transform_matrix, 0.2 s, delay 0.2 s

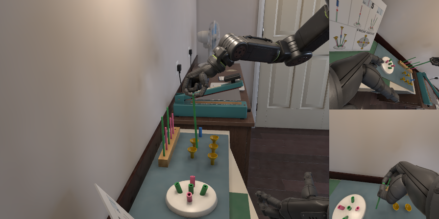R 483 -343 258, 30 40 -87, 79 -62 -2, 0, tips 15 29 90, 16 45 92, 5 38 54, -9 35 48, -18 35 44. L 397 49 191, -22 -96 -15, -88 13 45, 81, tips 13 10 103, 18 -89 104, 3 -90 105, -11 -90 102, -24 -88 86. Base. Camera 678 455 533, -12 -93 -36, -99 15 -5
right matrix: 0.541 0.788 0.295 0.483 0.679 -0.616 0.399 -0.343 0.496 -0.015 -0.868 0.258; gripper: 0.000; thumb: 0.015 0.029 0.090; index: 0.016 0.045 0.092; middle: 0.005 0.038 0.054; ring: -0.009 0.035 0.048; little: -0.018 0.035 0.044
left matrix: 0.414 -0.883 -0.220 0.397 -0.232 0.131 -0.964 0.049 0.880 0.450 -0.151 0.191; gripper: 0.081; thumb: 0.013 0.010 0.103; index: 0.018 -0.089 0.104; middle: 0.003 -0.090 0.105; ring: -0.011 -0.090 0.102; little: -0.024 -0.088 0.086
base: 0.000 0.000 0.000

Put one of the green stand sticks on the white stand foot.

right matrix: 0.323 0.923 0.211 0.514 0.799 -0.385 0.461 -0.245 0.507 0.019 -0.862 0.237; thumb: 0.015 0.033 0.089; index: 0.017 0.041 0.089; middle: 0.005 0.037 0.054; little: -0.018 0.034 0.044
left matrix: 0.414 -0.883 -0.220 0.397 -0.232 0.132 -0.964 0.050 0.880 0.450 -0.150 0.191
